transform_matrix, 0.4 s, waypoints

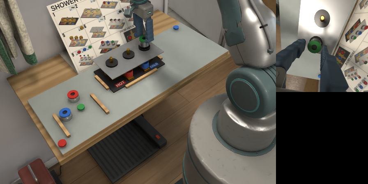R 599 -53 146, 0 -1 -100, 100 3 0, 49. Camera -152 469 773, 57 -38 -73, -58 -81 -4
matrix: -0.032 0.999 0.002 0.599 0.999 0.032 -0.006 -0.053 -0.006 0.002 -1.000 0.146; gripper: 0.049

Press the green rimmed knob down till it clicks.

matrix: -0.044 0.999 0.007 0.577 0.999 0.044 -0.007 -0.054 -0.007 0.006 -1.000 0.158
